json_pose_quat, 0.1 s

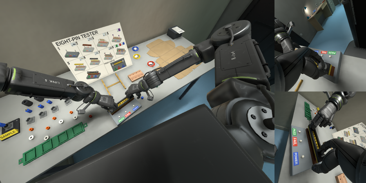R 386 -122 885, 1 2 -100, 50 87 2, 43, tips 13 12 104, 20 67 105, 5 67 105, -8 34 55, -18 33 50. L 368 28 887, 0 0 -100, 40 91 0, 19, tips 13 -23 104, 19 -55 105, 5 -55 104, -8 -36 47, -18 -35 43. Base. Camera 115 -28 1435, 47 -21 -86, -40 -92 0
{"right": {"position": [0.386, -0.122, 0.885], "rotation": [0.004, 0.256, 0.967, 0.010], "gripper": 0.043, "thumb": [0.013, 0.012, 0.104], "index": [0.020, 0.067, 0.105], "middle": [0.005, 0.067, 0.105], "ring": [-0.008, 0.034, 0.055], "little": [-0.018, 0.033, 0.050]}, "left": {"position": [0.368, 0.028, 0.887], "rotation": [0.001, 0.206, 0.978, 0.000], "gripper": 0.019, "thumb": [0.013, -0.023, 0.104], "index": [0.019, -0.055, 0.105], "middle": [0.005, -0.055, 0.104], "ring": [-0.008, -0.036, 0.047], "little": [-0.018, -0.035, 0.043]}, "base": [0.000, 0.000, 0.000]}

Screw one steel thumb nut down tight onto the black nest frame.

{"right": {"position": [0.385, -0.124, 0.879], "rotation": [0.000, 0.258, 0.966, 0.000], "gripper": 0.042, "index": [0.021, 0.066, 0.105], "middle": [0.005, 0.065, 0.106]}, "left": {"position": [0.368, 0.028, 0.888], "rotation": [0.001, 0.206, 0.979, 0.000], "gripper": 0.004, "thumb": [0.013, -0.049, 0.093], "index": [0.018, -0.040, 0.100], "middle": [0.005, -0.044, 0.099], "ring": [-0.009, -0.036, 0.047], "little": [-0.018, -0.034, 0.043]}}
